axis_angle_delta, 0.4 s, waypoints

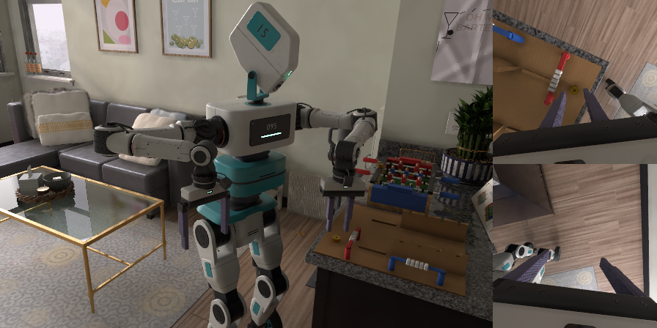R 287 -389 78, 0 0 -100, 0 -100 0, 128. L 477 -5 60, 0 0 -100, -61 -79 0, 44. Base. Camera 1098 -936 655, -71 62 -34, 65 76 2

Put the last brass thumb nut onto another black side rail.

right position: 0.0 0.0 0.0
left position: 0.1 0.1 -3.4; rotation: -0.02 -0.03 -1.00 6.5
base: 0.0 0.0 0.0
